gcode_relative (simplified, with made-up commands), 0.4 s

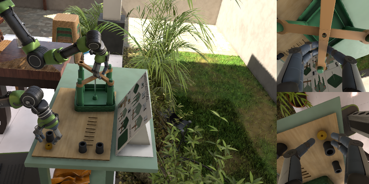R 339 -274 64, -10 4 -99, -92 37 11, 42, tips 0 -30 145, 12 29 146, -12 29 146. L 594 75 200, -5 -2 -100, 73 69 -5, 15, tips 0 16 144, 12 -16 145, -12 -16 146. Base. Camera 512 -1179 950, 20 81 -56, 98 -17 10

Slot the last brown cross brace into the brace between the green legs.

T1 G91 G1 X0.0 Y-0.4 Z0.5 A0.0 B0.0 C0.0 S41.5
T2 G91 G1 X0.2 Y-0.2 Z-16.4 A0.0 B0.0 C0.0 S0.0
